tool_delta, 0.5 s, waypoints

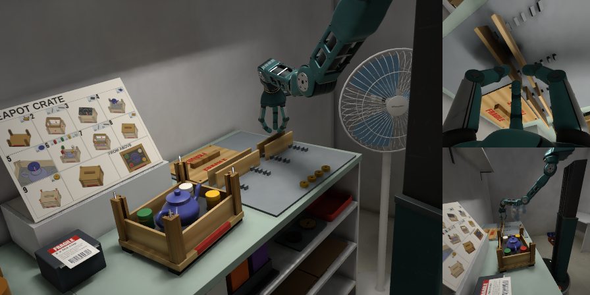R 147 510 1413, -1 100 0, -21 0 -98, 24, tips 0 -20 153, 18 10 152, -18 10 152. Base. Camera 619, -4 37 93, 99 11 0

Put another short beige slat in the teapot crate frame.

R508495511500500502501i500500500m500500500 B500500500
